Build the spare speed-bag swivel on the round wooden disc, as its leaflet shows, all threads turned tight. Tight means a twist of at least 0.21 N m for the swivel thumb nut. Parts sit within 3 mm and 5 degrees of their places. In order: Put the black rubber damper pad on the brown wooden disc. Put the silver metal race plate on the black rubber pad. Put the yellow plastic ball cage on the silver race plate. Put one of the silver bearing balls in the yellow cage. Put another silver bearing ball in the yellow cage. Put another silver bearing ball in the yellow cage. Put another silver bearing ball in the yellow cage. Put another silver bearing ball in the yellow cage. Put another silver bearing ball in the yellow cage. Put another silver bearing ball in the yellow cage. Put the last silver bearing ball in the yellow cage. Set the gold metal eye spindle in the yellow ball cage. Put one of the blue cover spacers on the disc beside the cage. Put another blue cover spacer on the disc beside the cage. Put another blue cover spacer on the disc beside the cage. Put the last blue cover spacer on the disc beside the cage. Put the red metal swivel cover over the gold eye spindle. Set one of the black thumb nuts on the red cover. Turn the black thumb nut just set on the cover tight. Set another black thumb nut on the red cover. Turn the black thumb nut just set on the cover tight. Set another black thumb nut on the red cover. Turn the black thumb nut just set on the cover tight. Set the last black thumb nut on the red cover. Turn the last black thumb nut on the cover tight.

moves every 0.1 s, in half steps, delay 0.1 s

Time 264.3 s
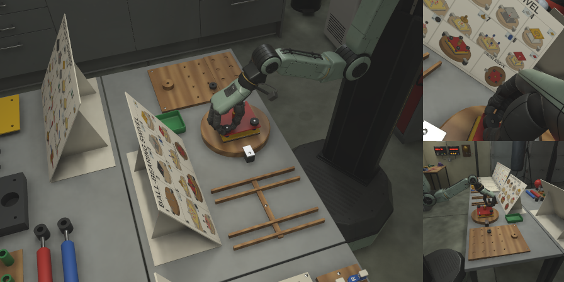C548 R506748487500600500401500488018t515537648i532573649m508575650r487549574e610719529

R497498501500566500500t509526491r500501497
R499498504500568500500
R499500504500572500500t513526491r500501497
R499500504501572498500t515527491r500501497
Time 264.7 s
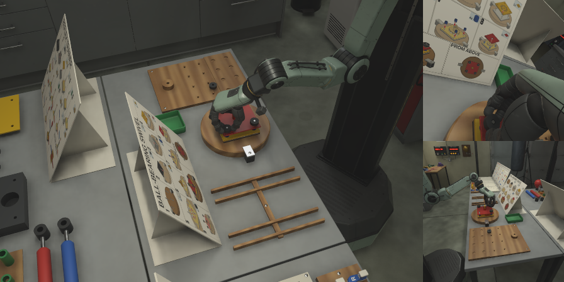C548 R506748487499600499408499539016t511537647i532571649m508575650r487550570e605717523

R500498504501570498500
R500498504501556498500t518527491m500485493r500501498
R501498503501528498500
R501498498
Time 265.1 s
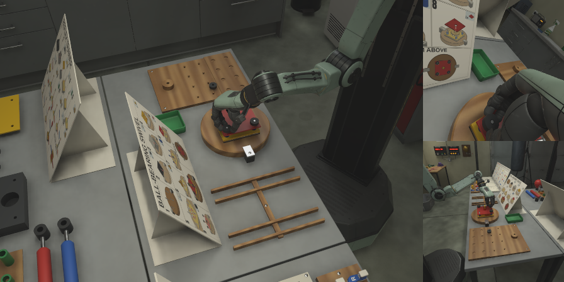C548 R506748488499600500429499571017t512537648i532572649m509573649r487551567e599715517

Rt519528490i496488495m499487494r500501500
hold
Rt511515496i498492497m499493497
Rt501501500i501499500m500499500r500499500
Rt500499500i501500500m500501500
hold
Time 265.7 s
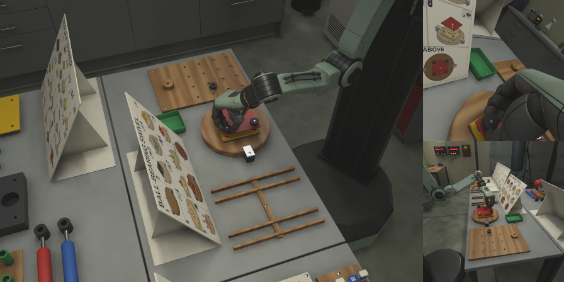C548 R506748488499600500430499571019t511536648i532574650m508574650r487551567e598715517

Rt501499500i500501500m500501500
Ri500501500
Rt501496500i500504500m501504500
Rt505492500i499508500m500509499r500499505
Rt507490500i499510500m500512499r500497507
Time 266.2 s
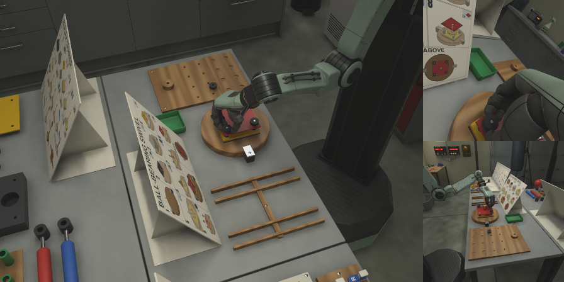C548 R506748487500600500430500571025t512533648i532577650m509578650r487551567e598714516

Rt506494501i499507500m499508500r500497508
Rt503498501m500502501r500499507
Rr500500505
R500492500t501501500
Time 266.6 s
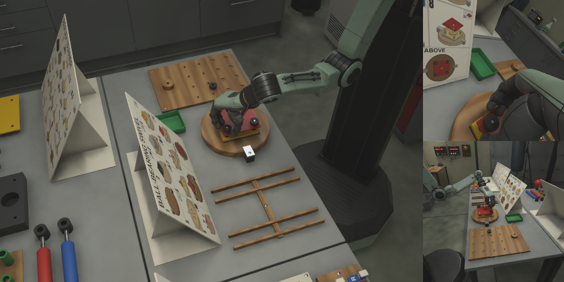C548 R506748487500600500430500571041t518525649i531586650m508587650r487548577e598714516

R500474500
R498456510r500500501
R494446532500502500500
R491454557500506500500
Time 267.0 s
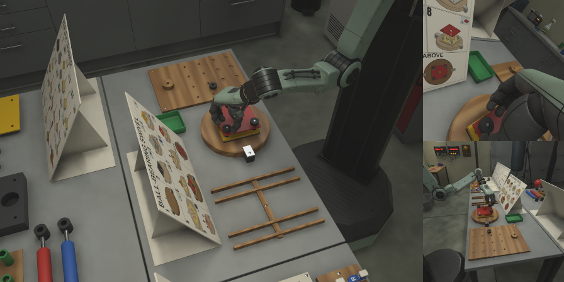C548 R506741489500600500430500571040t519526649i531586650m509586650r487548579e596714516

R488480579500508500500
R484502595501508498500
R486508597501510498500
R486506597502510501500
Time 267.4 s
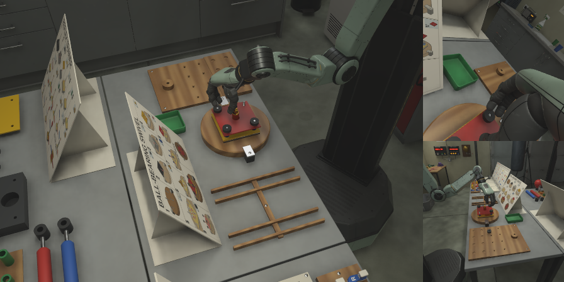C548 R503738507501600499434501575040t519526649i531586650m509586650r487548580e597715523

R486506597502510501500
R486508596502510501500
R486508596501510503500
R484510597501508503500
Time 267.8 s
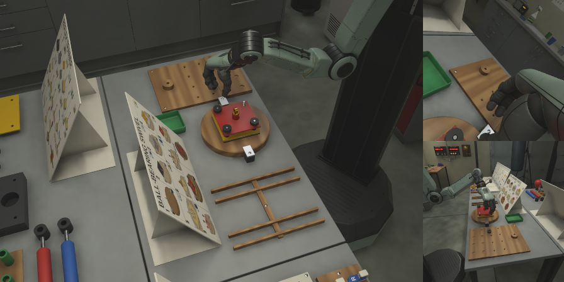C548 R500739529500600499440501580040t519526649i531586650m509586650r487548580e598716529

R484516595502508501500
R487528587502510501500
R488548575502508501500
R491558557502506501500
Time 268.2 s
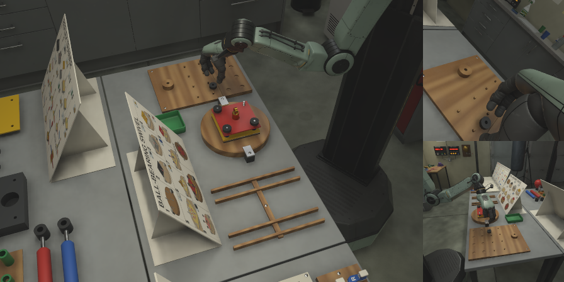C548 R497744550500600499445501584040t519526648i531586650m509586650r487548580e598716534

R497554529
R502538507
R500518500
hold
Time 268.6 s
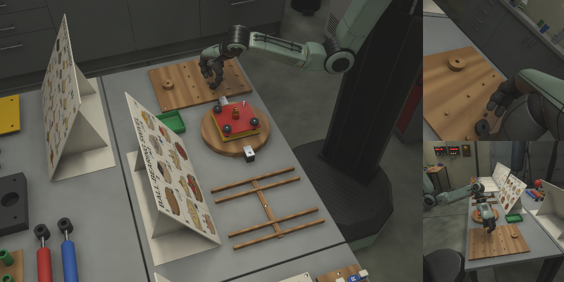C548 R496754555500600500447500585040t519526648i531586650m509586650r487548580e599717535

hold
R501514498
R501528498
R501532498
